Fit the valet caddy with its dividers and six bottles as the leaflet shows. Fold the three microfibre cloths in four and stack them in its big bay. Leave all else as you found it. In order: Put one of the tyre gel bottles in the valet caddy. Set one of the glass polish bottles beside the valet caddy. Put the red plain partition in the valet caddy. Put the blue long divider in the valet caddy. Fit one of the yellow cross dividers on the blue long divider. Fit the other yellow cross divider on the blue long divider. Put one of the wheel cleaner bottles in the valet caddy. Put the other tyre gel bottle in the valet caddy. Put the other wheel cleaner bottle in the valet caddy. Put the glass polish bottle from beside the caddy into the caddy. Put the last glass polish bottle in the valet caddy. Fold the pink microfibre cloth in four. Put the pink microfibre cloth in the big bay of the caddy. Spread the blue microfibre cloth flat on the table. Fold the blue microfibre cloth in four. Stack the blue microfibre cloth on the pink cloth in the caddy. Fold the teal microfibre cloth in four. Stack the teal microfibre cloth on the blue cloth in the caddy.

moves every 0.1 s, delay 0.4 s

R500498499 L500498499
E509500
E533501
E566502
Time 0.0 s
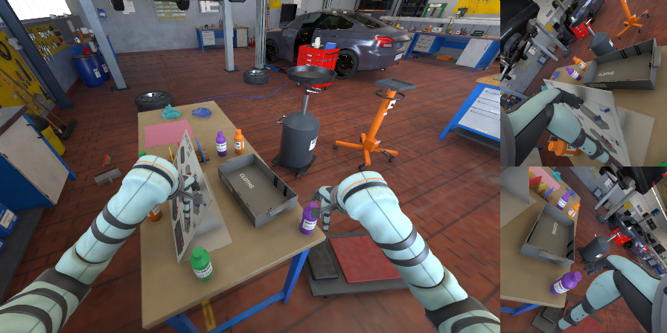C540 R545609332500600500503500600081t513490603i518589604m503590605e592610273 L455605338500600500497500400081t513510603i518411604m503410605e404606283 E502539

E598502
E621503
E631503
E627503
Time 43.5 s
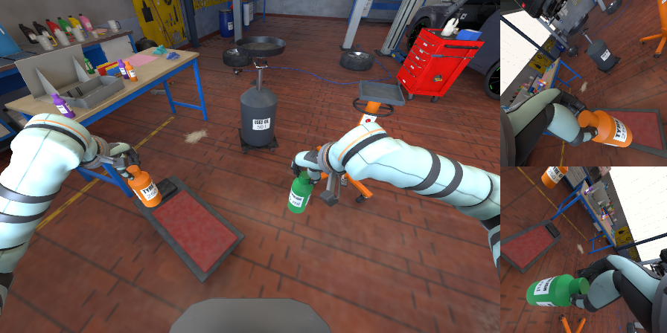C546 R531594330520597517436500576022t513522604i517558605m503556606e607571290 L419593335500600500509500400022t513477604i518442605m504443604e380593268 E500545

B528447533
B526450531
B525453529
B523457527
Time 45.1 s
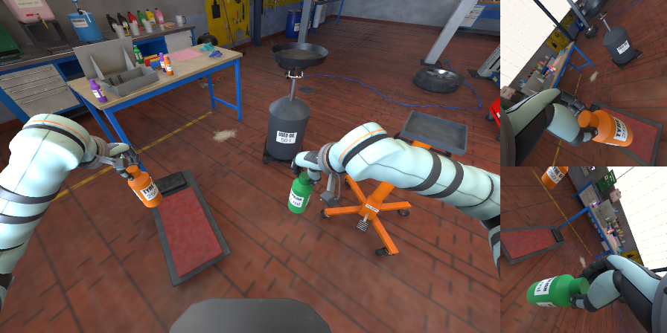C547 R531594330519597516436500576022t513522604i517558605m503556606e607571289 L419593334500600500509500400022t513477604i518442605m504443604e379593267 E500545

B517486509
B522483512
B526479515
Lt503479493i498516495 B530476517
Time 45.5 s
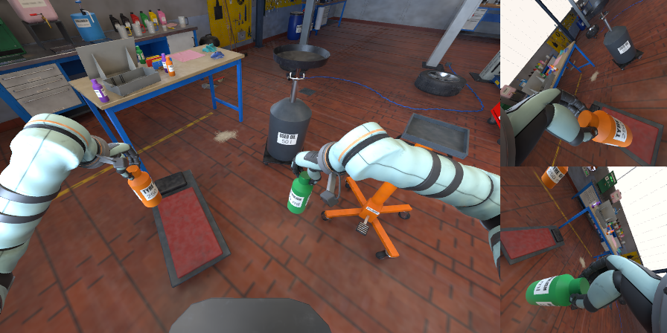C546 R532593331520596517436500576022t513522604i517558605m503556606e609571291 L420594335500600500509500400022t513477604i518442605m504443604e382593269 E500545

B534474519
B537471521
B540468523
B544466524
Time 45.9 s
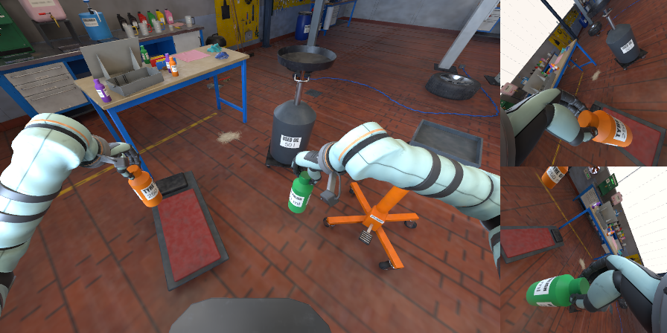C546 R532593330520597517436500576022t513522604i517558605m503556606e607571288 L420593335500600500509500400022t513477604i518442605m504443604e380593267 E500545

B547464526
B550461527
R501498500 Lt501479493 B552460529
B553459530
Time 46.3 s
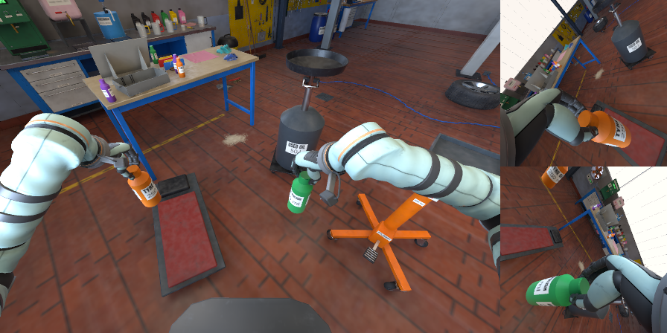C546 R532593330520597517436500576022t513522604i517558605m503556606e607571287 L419594335500600500509500400022t514477604i516442605m504444604e379593267 E500545

B555458530
B556457531
B557457532
B557456532
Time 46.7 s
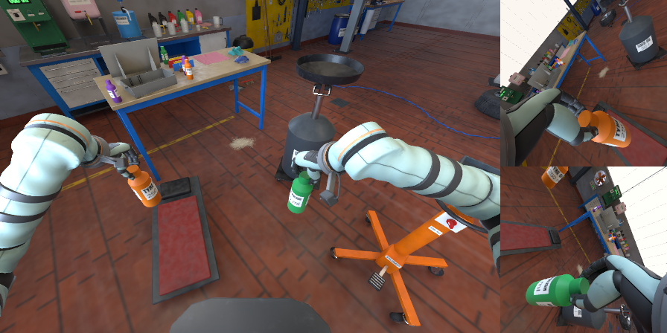C546 R531594330520597517436500576022t513522604i517558605m503556606e606571286 L419593335500600500509500400022t514477604i516442605m504444604e378593266 E500545

B557456531
B556457531
B555457531
B554458530
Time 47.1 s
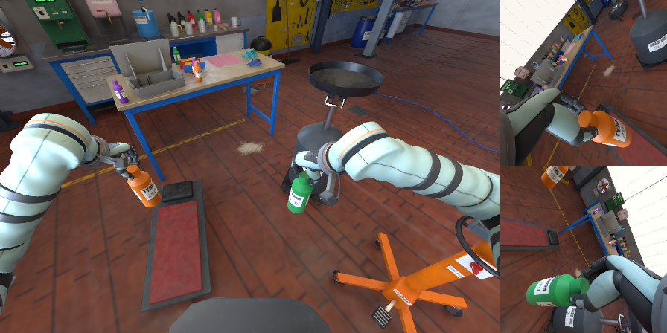C546 R531593330520597517436500576022t513522604i517558605m503556606e606571286 L419593335500600500509500400022t513477604i516442605m504444604e378593266 E500545

Lt500480493i501516495 B553460529
B551461529
B549462527
B546464525
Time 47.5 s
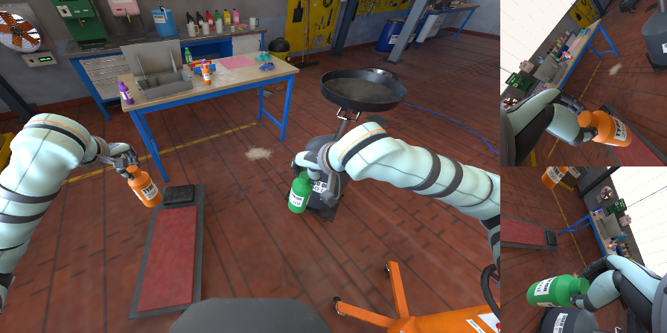C546 R531593330520597517436500576022t513522604i517558605m503556606e607571290 L419593335500600500509500400022t513477604i516442605m504444604e380593267 E500545

B543466524
Lt503481494 B540469523
Rt499516495i499490497 B537472521
B533475518
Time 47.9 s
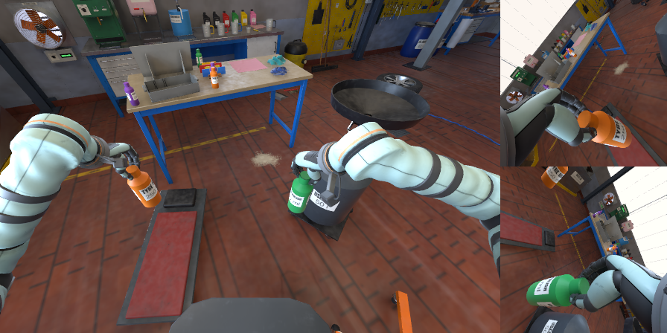C546 R531594330520597517436500576022t513522604i517558605m503556606e606571286 L419593335500600500509500400022t511477604i518442605m504443604e378593266 E500545

B529477516
B524480514
Rt501518495m501491497 B520484511
Lt504480494i499515495 B516487509
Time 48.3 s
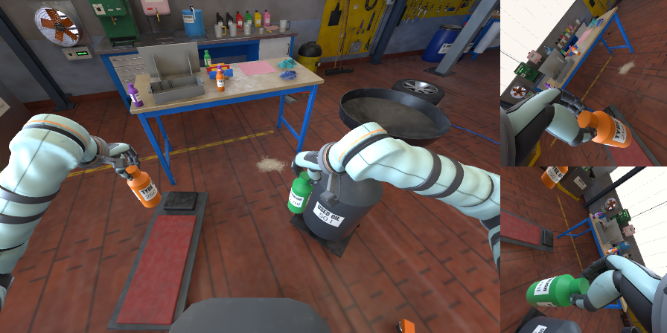C547 R531594330519597517436500576022t512522604i517558605m503556606e606571287 L419593334500600500509500400022t511477604i518442605m504443604e378593266 E500545

B512491507
B507494504
hold
hold
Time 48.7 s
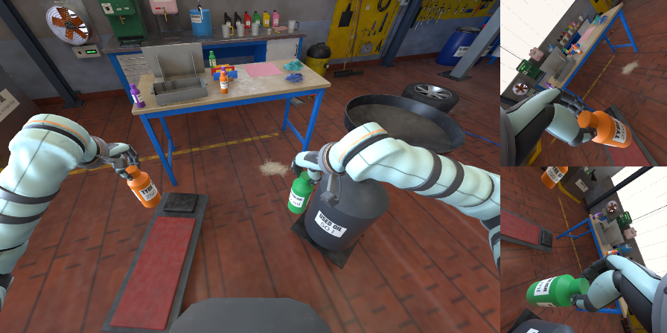C547 R531594329520597517436500576022t512522604i517558605m503555606e607571289 L419593334500600500509500400022t512477604i518442605m504443604e379593266 E500545

Rt501517495m501492496
hold
hold
Lt503481494m500504499
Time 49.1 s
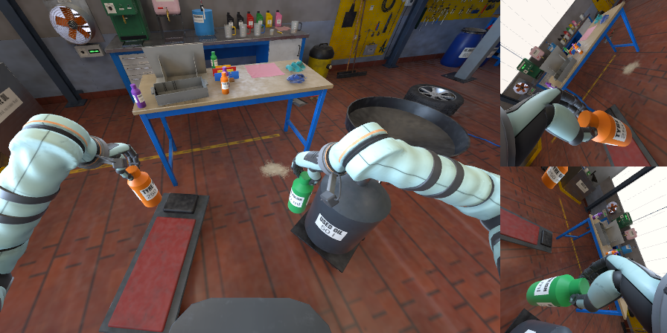C547 R531594329520597516436500576022t512522604i517558605m503555606e608571289 L419593334500600500509500400022t512477604i518442605m504443604e380593266 E500545

Rt501519494i500489497
Rt501520494m500491497
Ri500488497
hold
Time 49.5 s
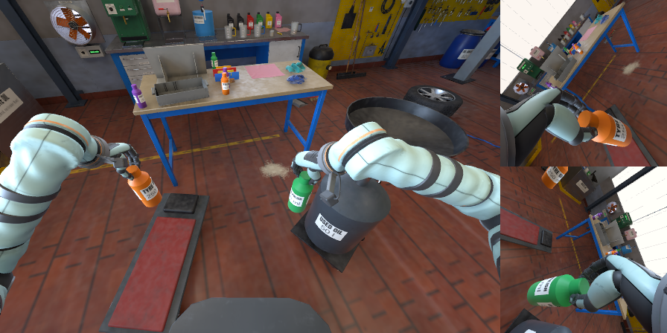C546 R532593330520597517436500576023t512522604i517558605m504556605e608571290 L419593335500600500509500400022t513477604i518442605m504443604e380593268 E500545

hold
Lt503482494i499514495 B503500500
Rt501517495i499490497m501492497 B510500501
Rt501516495 Li499514496 B517500501
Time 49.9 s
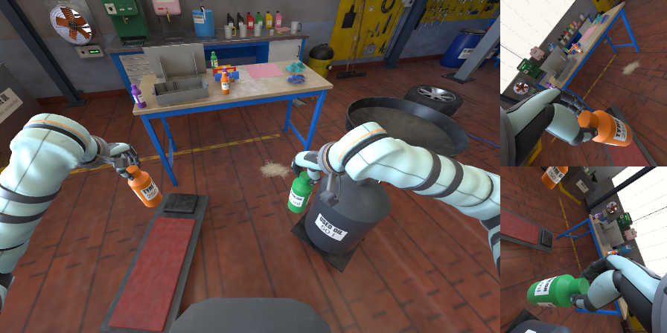C546 R532593330520597517436500576022t512522604i517558605m503556605e608571290 L419593335500600500509500400022t513478604i518442605m503443605e380593267 E500545

Ri500491497 Lt503481493i499515495 B523501501
Ri500491498 Lt503479493i499516495 B529501502
Rt501517495 B536501502
Rt501518494i499490497 Lt502479493i500517495m501505498 B541501502
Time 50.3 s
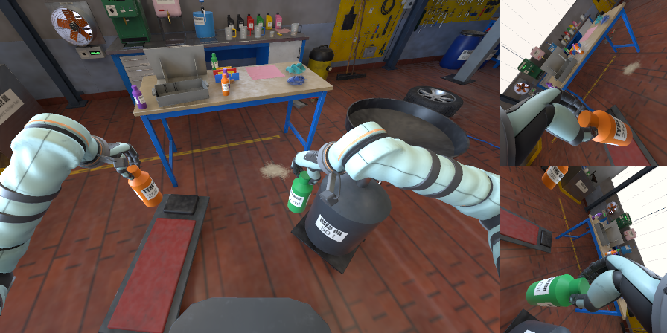C546 R532593331520597517436500576022t512522604i517558605m504556605e608571291 L419593336500600500509500400022t513478604i517442605m503443605e380593269 E500545

B546501503
Rt501518495 B550501503
B555501503
Rt501519494i500489497 B559501503
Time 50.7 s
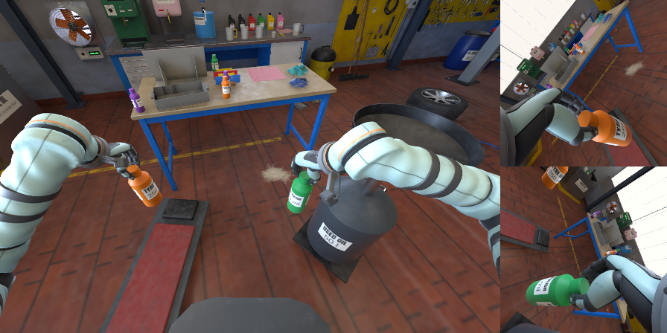C546 R532593330520597517436500576023t513522604i517558605m504556605e608571289 L419593335500600500509500400022t514477604i516442605m503444605e381593266 E500545

Lt501480493i500516495m500504498 B562502504
B564502504
B565502504
Rt501518495i500490498 B566502504
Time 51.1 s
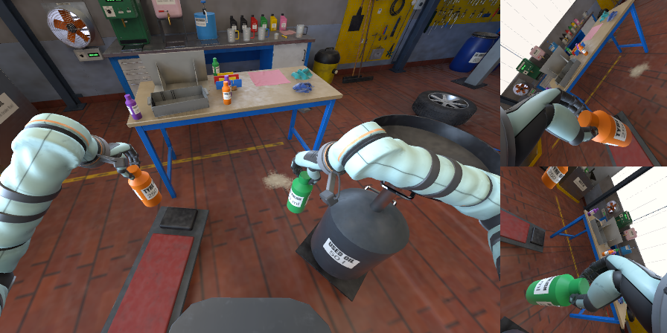C546 R531593330520597517436500576022t513522604i517558605m504556605e608571291 L419593335500600500509500400022t514477604i517442605m504444604e380593268 E500545

Lt502479493i499517495 B567501503
B567501503
Rt501516495i499491497m500493497 B565502504
Rt501515496i499492498 B563502504
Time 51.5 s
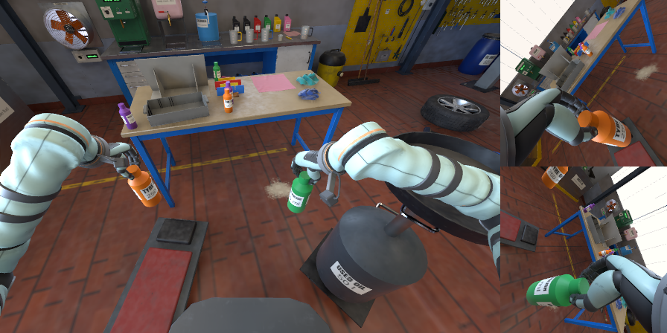C546 R532594330520597516436500576022t513522604i517558605m504556605e608571286 L419593335500600500509500400022t513477604i518442605m504443604e381593264 E500545

Rt501514496 B561501504
B558501503
Rm500493498 B554502503
Rt500515496 B550502503
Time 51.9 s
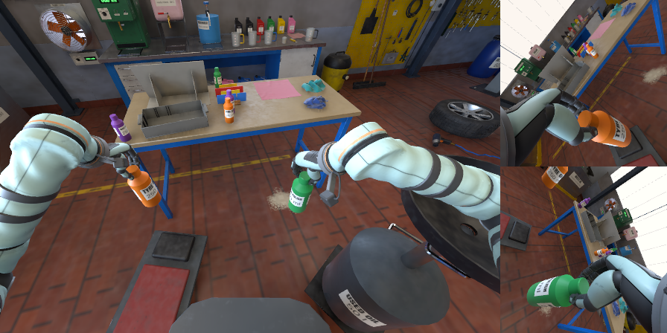C547 R531594330520597516436500576023t513522604i518558605m504556605e608571286 L419593335500600500509500400022t513477604i517442605m504443604e380593264 E500545

Lt502480494i500516495m500504499 B545501503
B540501502
B534501502
Rt500514496 B528500502
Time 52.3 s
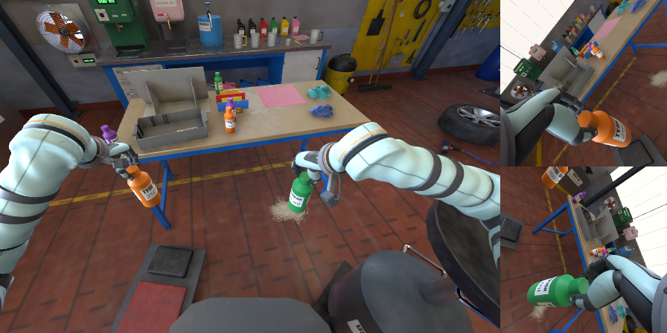C547 R531594329520597516436500576023t513522604i518558605m504556606e608571286 L419593334500600500509500400022t513477604i517442605m504443604e380593264 E500545

B522500501
Lt502482494i499515495 B516500501
Rt500513496i499493498m501494497 B509500500
B504500502
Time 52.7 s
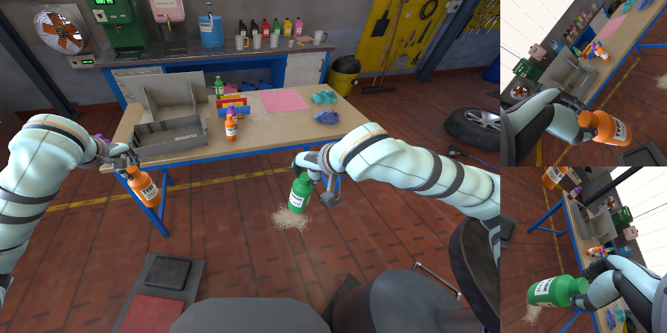C547 R532594329520597516436500576023t513522604i518558605m503556606e608571289 L419594334500600500509500400022t513477604i518442605m504443604e380593266 E500545

B506499510
Rt500517495i500491497m500493497 B515496522
Rt501522493i500487496m500491497 B525494535
Rt501523492i500486496 B533492546
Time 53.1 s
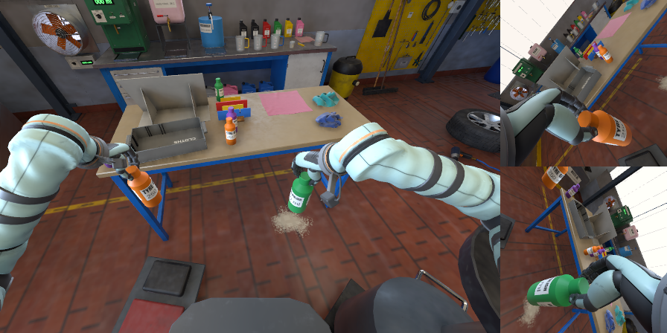C547 R532594329520597516436500576023t513522604i517558605m504556606e608571288 L419594334500600500509500400022t513477604i517442605m504443604e380593266 E500545

Rt502524492m500490496 B540491556
Rt502523492 B546490564
Rt501522493i499487497m500491497 B549490570
Rt501519494i499488497m501492497 B551490573
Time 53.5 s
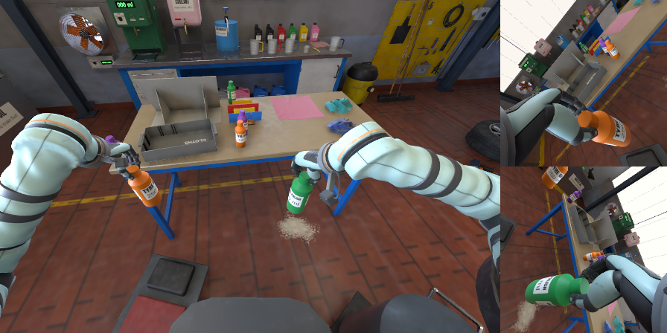C546 R532593331520596517436500576022t513522604i518558605m504556605e609571289 L419593336500600501509501400022t513477604i517442605m504443604e381593271 E500545

Rt501517494i499490497 B552490573
Rt501515496i499491498m501493498 B551490572
Rt500513497i500493498m500494498 B548490568
Rt500512497 B544491561
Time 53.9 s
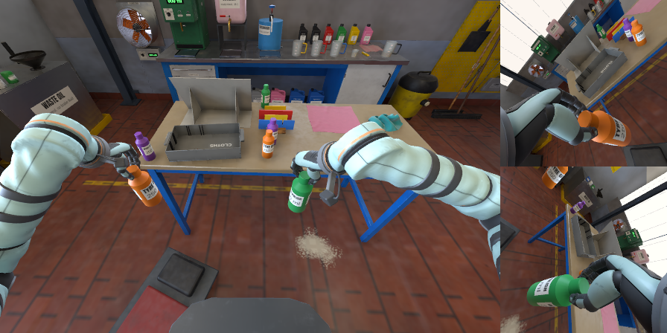C546 R531594330519597516436500576022t513522604i518558605m503555605e608571284 L419593335500600500509500400022t513477604i517442605m504443604e380593268 E500545

B538492553
Rt500512497i499494499 B530493543
B521495531
Rt500513496i499493498 B512497518
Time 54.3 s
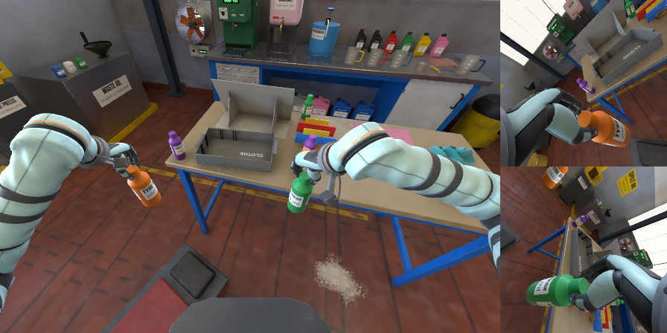C547 R531594330520597516436500576023t513522604i518558605m504556606e608571284 L419594334500600500509500400022t513477604i517442605m504443604e380593267 E500545

hold
hold
Rt500514496i500492498
Rt501518494i500489497m501492497
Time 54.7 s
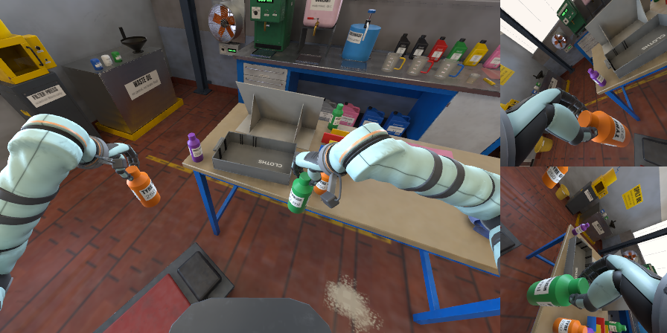C547 R531594329520597516436500576023t513522604i517558605m503556606e608570287 L419594334500600500509500400022t513477604i517442605m504443604e380592265 E500545

Rt501520494i500488497
hold
hold
Rt501518494i499489497
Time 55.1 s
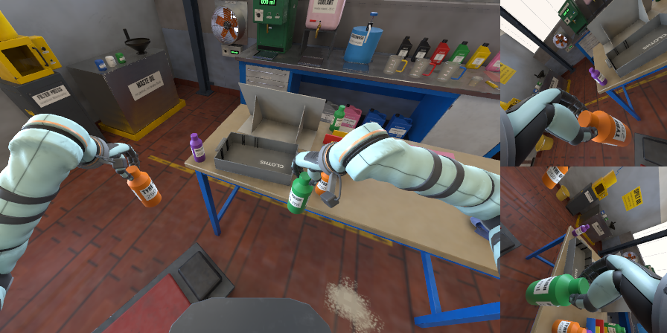C546 R532593330520597517436500576023t513522604i517558605m503556606e608571291 L419593335500600500509500400022t513477604i517442605m504443604e380593268 E500545

Rt501517495i499490497
Rt500516495m500493497
Ri499491497 B501499501
Rt500515496i499491498 B504492507
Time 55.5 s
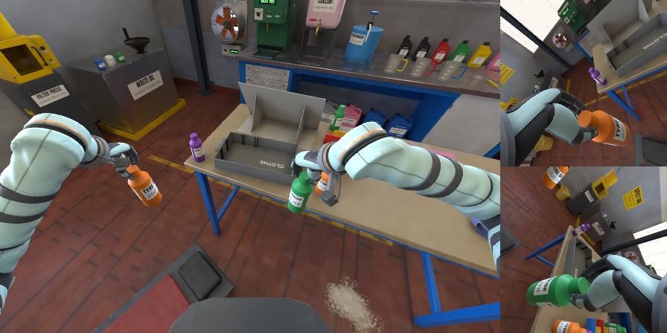C546 R532594330520597516436500576022t513522604i518558605m504556606e608571290 L419594335500600500509500400022t513477604i517442605m504443604e380593267 E500545

Rt501516495 B510482516
B517471526
B524461534
B528454541
